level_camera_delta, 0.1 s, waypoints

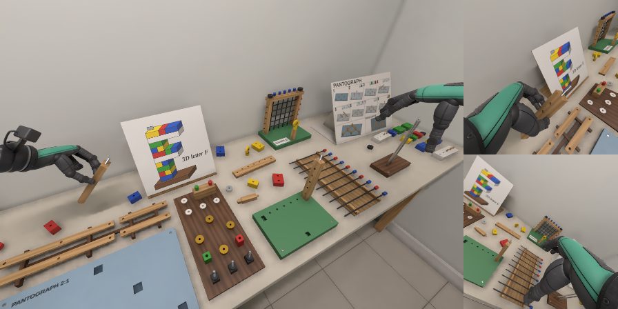R 398 246 379, -6 99 13, -44 -14 89, 96, tips 15 -12 123, 21 106 124, 4 106 125, -13 107 122, -28 104 102. L -385 394 380, 44 90 1, 7 -3 -100, 22, tips 15 -27 124, 24 -64 125, 6 -65 125, -10 -42 56, -22 -42 51. Base. Head 0 35. Camera 1354, 0 64 77, 100 0 0

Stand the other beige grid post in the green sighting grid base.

R501501500500501501500 L501500500500500501486t501492498i500504499m500505498r500500500l500500500 B506461520 E496502
